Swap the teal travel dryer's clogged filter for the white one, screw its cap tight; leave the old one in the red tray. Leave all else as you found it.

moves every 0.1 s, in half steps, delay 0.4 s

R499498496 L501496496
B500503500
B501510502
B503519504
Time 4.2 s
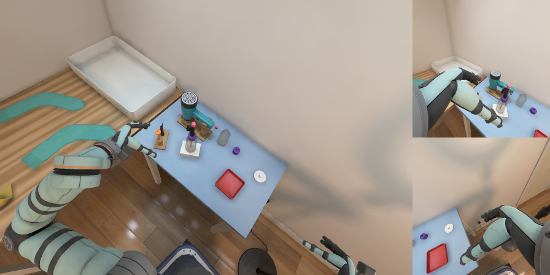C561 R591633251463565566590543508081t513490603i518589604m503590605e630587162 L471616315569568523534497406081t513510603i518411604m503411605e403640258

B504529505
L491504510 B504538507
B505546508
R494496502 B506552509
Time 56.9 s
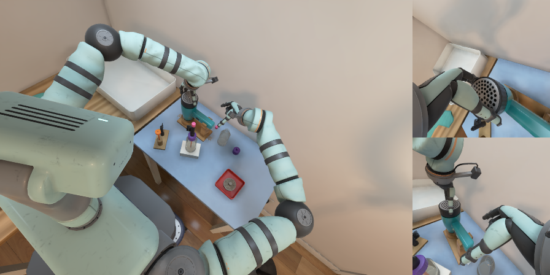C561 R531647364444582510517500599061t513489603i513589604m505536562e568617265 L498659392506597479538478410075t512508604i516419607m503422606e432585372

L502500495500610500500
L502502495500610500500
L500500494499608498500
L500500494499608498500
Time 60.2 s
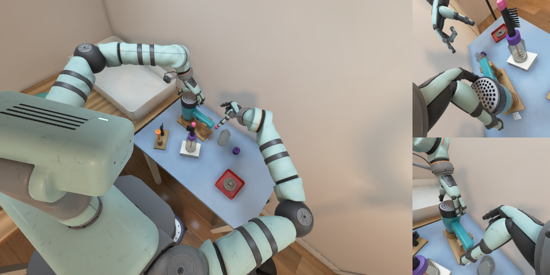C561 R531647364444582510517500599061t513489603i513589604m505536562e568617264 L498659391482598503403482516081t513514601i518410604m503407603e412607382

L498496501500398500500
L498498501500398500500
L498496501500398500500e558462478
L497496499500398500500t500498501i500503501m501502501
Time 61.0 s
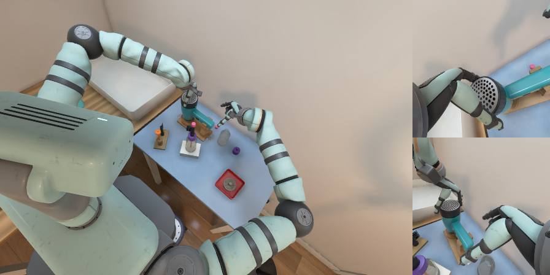C561 R531647364444582510517500599061t513489603i513589604m505536562e568617265 L499659392497598482483482403081t513514602i518410604m503408604e423589376

L497496497500430500500t500501500m500505500
L497496497501464502500m500505500
L497498497500486500500m500505500
Lm500505500
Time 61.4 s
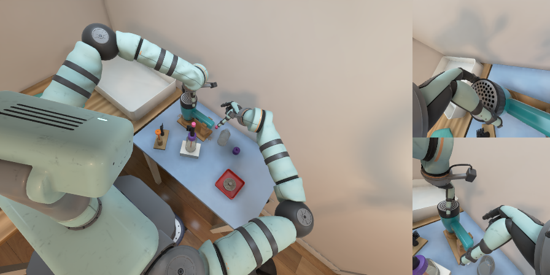C561 R531647364444582510517500599061t513489603i513589604m505536562e568617265 L498659392510598485555482418081t513510603i518415606m504413605e437584369

L497498497500500500500m500505500
Lt500490503i500506502m500503501
L499496498500508500500t501477504i499514503m500506500
L499496498500518500500t501467503i499520503m500510500
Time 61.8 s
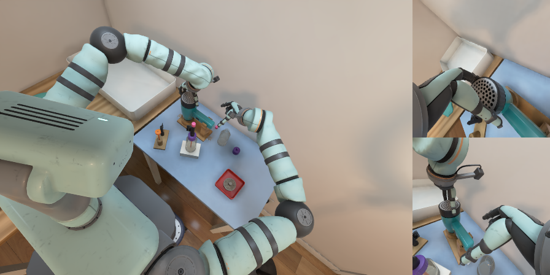C561 R531647364444582510517500599061t513489603i513589604m505536562e568617264 L498659392512598487568482428081t513511603i518413605m504418605e440584368

L499498498500550500500m500511499
L502500499500584500500t500469502i500519501m500514499
L501500497500600500500
L499500498500604500500t499469501
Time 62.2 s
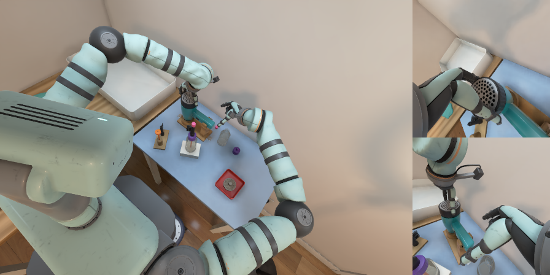C561 R531647364444582510517500599061t513489603i513589604m505536562e568617264 L498659392511598487563483424075t513506605i517418606m504419605e439584368

L501500497500604500500
L501500496499602498500
L499500496499602498500
L499500496500604500500e455540518
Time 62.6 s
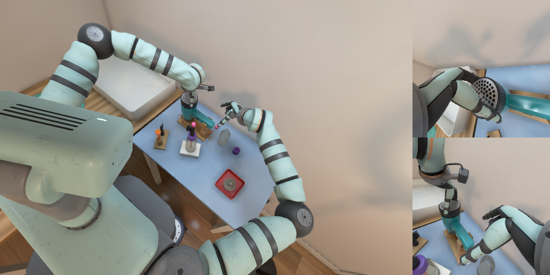C561 R531647364444582510517500599061t513489603i513589604m505536562e568617264 L499659392499598482498482402073t514505605i518419606m503420605e427588375

L499500496500604500500
L499498496499602498500
L499498496497602499500
L497500497498604501500
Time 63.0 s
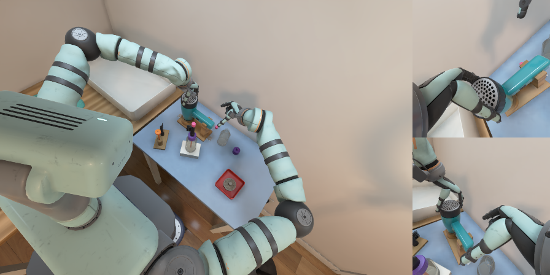C561 R531647364444582510517500598061t513489603i513589604m505536562e568617265 L499659391487598488429482432073t513505605i518419606m503419605e414596380

L496500495500604500500
L496500495499604498500t498476502i499514501m501512499
L497500497498604501500t499491502i500505501m500504500
L497500497498598501500t500501500i500499500m500499500
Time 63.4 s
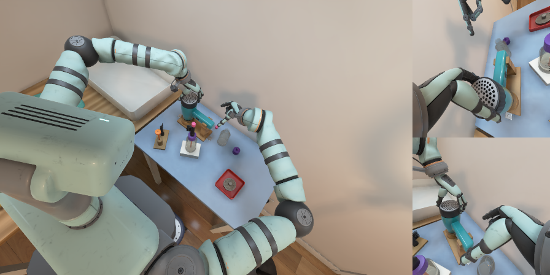C561 R531647364444582510517500598061t513489603i513589604m505536562e568617265 L498659391482598501402482503073t513505605i518419606m503419605e411606382

L499498496500562500500i500499500m500499500
L499498496500522500500t500501500i500499500m500498500
Li500498500m500498500
Lt499503499i500495499m500494500
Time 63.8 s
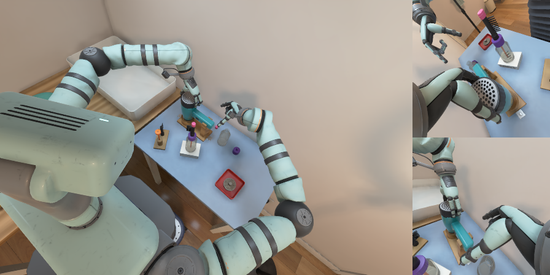C561 R531647364444582510517500598061t513489603i513589604m505536562e568617265 L498659391488598513432483571076t513507604i518418606m503419605e420613382

Lt499509496i500491496m500490498
Li500490495
Lt499504498i500493497
Lt500499500i500496498
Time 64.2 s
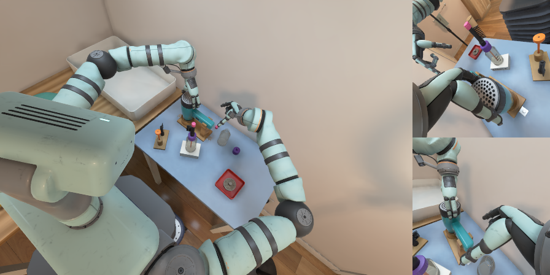C561 R531647364444582510517500599061t513489603i513589604m505536562e568617265 L498659391490599514439483578081t514509604i518414605m503416605e422614381

Li500498499
hold
hold
hold
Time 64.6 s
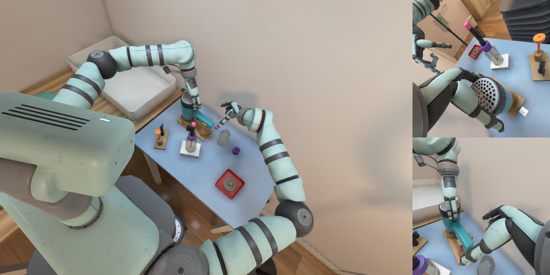C561 R531647364444582510517500599061t513489603i513589604m505536562e568617265 L498660391489599514439483578081t513515601i518409603m503407603e422614381

L499498498500496500500
L499498498500484500500e496492499
L499496498500450500500
L499496498500416500500t500501500
L500498500500402500500
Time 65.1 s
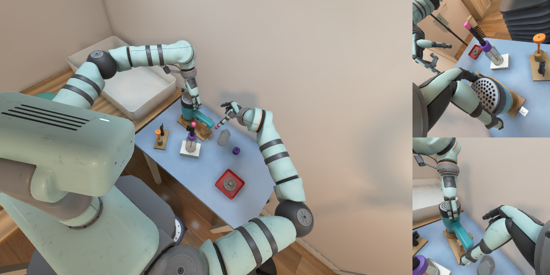C561 R531647364444582510517500599061t513489603i513589604m505536562e568617265 L498659391489599513439483577081t513513602i518409604m503407603e422614381

L500496500500402500500
L500496500500400500500
L500496500500400500500i500498499
L500496500500400500500
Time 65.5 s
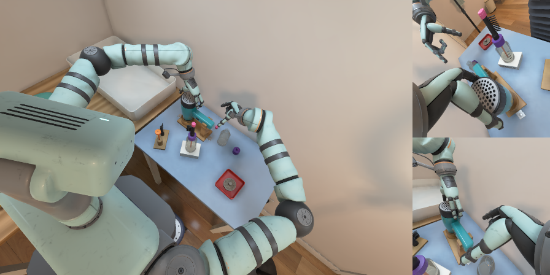C561 R531647364444582510517500599061t513489603i513589604m505536562e568617265 L498660391484598507411482542081t513514602i518409604m503407603e414609382

L500496500502400499500
L498496501502400499500e538458487
L498496501499400498500
L498496501500400500500
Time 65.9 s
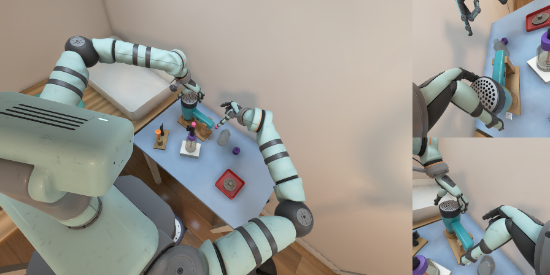C561 R531647364444582510517500599061t513489603i513589604m505536562e568617265 L498660391483598494407482468081t513514602i518410604m503407603e412600381

L496496501500400500500t500497501i500504501m500502501
L496496499500400500500t500494502i500506501m500504502
L495498498501400502500i500506501e573472466
L497498497501400502500i500497499m500504501
